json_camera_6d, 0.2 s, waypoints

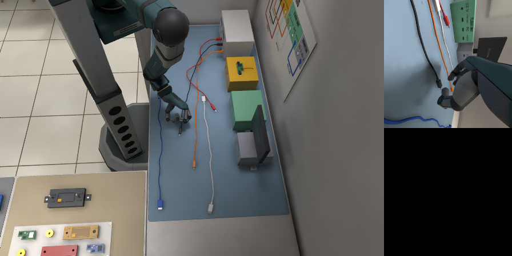R -62 -17 1186, -11 93 36, 99 14 -7, 12, tips 17 28 106, 17 67 108, 7 44 74. Base. Camera 1076, 1 -47 -88
{"arm": {"position": [-0.062, -0.017, 1.186], "rotation": [0.114, -0.346, 0.931, 0.988, 0.140, -0.069], "gripper": 0.012, "thumb": [0.017, 0.028, 0.106], "index": [0.017, 0.067, 0.108], "middle": [0.007, 0.044, 0.074]}, "base": [0.000, 0.000, 0.000]}

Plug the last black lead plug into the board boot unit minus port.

{"arm": {"position": [-0.069, 0.013, 1.173], "rotation": [0.117, -0.291, 0.950, 0.983, 0.169, -0.070], "gripper": 0.013, "thumb": [0.017, 0.027, 0.106], "index": [0.017, 0.066, 0.108], "middle": [0.007, 0.044, 0.074]}, "base": [0.000, 0.000, 0.000]}
